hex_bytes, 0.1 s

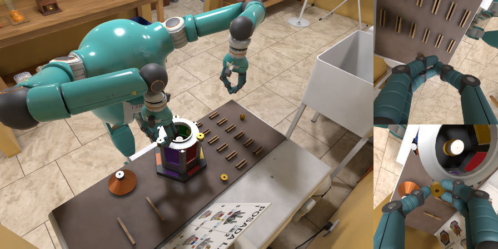R -85 590 476, -1 100 0, 96 1 -29, 15, tips 0 -17 145, 12 16 146, -12 16 146. L 169 576 711, 0 100 1, -85 0 52, 0, tips 0 4 144, 12 -4 146, -12 -5 146. Base. Camera 777, 0 74 67, 100 0 0

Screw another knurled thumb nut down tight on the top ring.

8067FD7FF7F680AAB8FEA800800800800800800800800800800800800800800800FFF800800800800800800800800800800800800
